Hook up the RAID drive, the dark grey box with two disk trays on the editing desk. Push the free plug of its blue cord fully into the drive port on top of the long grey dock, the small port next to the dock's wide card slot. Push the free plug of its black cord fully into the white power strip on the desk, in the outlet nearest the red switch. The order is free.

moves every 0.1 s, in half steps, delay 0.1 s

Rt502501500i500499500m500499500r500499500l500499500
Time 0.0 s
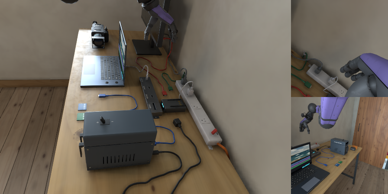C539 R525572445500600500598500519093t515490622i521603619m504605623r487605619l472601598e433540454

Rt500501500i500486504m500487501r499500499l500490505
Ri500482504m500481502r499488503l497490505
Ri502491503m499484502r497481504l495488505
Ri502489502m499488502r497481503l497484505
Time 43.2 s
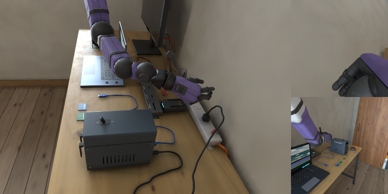C539 R569592390588523541543498410041t515502622i522558622m504558623r492526569l482529564e463579455

R452536506484512523500
R444538507482514526500
R436538507480516528500
R435536511480516530500
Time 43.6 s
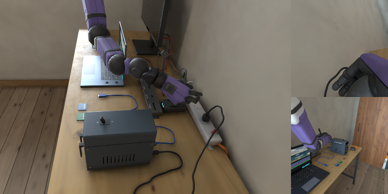C539 R559600390586541530536494407041t515502622i522558622m504558623r492526569l482529564e458587464

R433536512480516528500
R433534512480516528500
R429532514482516530500
R429530516485516531500
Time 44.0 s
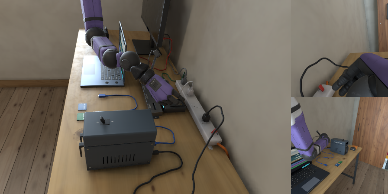C539 R545609392578561513526487404041t515502622i522558622m504558623r492526569l482529564e451594477

R427530518487514531500
R428530522489514533500
R425528520491512535500
R422526523493510537500
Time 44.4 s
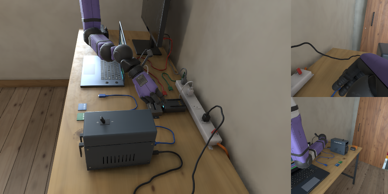C539 R529615395563578498519482404041t515502622i522558622m504558623r492526569l482529564e446598490

R415524521495510539500
R410520523497510538500
R405518522499508536500
R401516520499506536500
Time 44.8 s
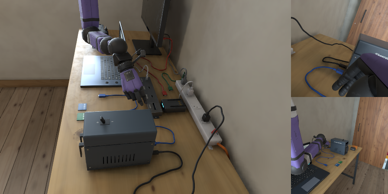C539 R510621399540591491517483403041t515502622i522558622m504558623r492526569l482529564e441600500

R399516518499506534500
R399516518499506532500
R397518520501504532500
R400520528501502532500
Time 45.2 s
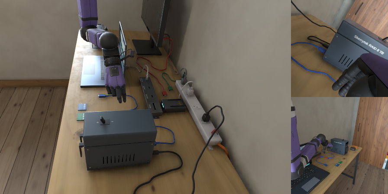C539 R492624403520597489516486402041t515502622i522558622m504558623r492526569l482529564e437601507

R407524538503498532500
R428528550507490532500
R450528556508484527500
R477524556510480521500
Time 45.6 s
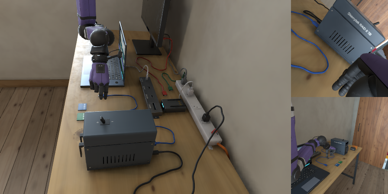C539 R470629412497600491521492402041t515502622i522558622m504558623r492526569l482529564e433600513

R492520551511480513500
R505514538511482509500
R506510530508486505500
R505504516
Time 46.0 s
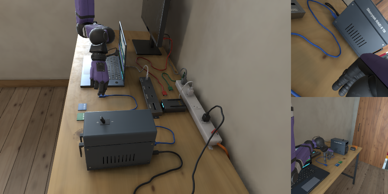C539 R467633422486599497534502406041t515502622i522558622m504558623r492526569l482529564e430600517

R500504506502498502500
hold
hold
R502516506500502500500
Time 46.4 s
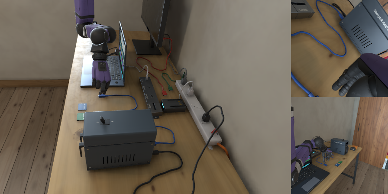C539 R468633424485599498537504407041t515502622i522558622m504558623r492526569l482529564e430600516

R507530509500506500500
R507538509
R506534503500504500500
R500528504
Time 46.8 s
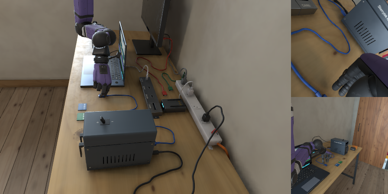C539 R469638426485599499535504406041t515502622i522558622m504558623r492526569l482528564e427600519

R500518502
R500510500
hold
Ri499500500
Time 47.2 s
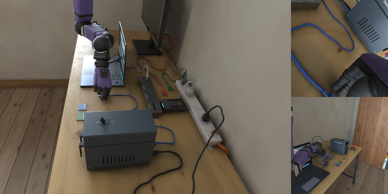C539 R469643426485599499534504406040t515502622i521557622m504558623r492526569l482528564e426599520

Ri499501500
Rt500507500
Rt500520501i500502500
Rt500525500i501500500
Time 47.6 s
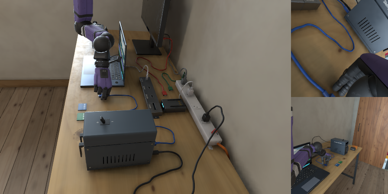C539 R469643426485599499534504406037t515505622i520557622m504558623r492526569l482528564e426599521

Rt500521499i500496499
Rt501521497i500492498
Rt502524494i500498500
Rt504525493i500497499
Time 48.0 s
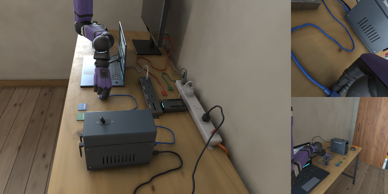C539 R469643426485599499534504406016t514526622i521556621m504558623r492526569l482528564e426599521

Rt505525492
Rt506522492i499493498m500497499
Rt507520492i499490497m501493498
Rt507517492i499490497m501490496
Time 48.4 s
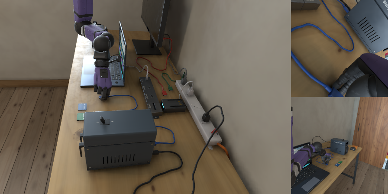C539 R469642426485599499534504406013t514533622i521561622m504561624r492526569l482528564e426599521

Rt506515492m501488495
Rt504512493i500490498m500487494
hold
hold
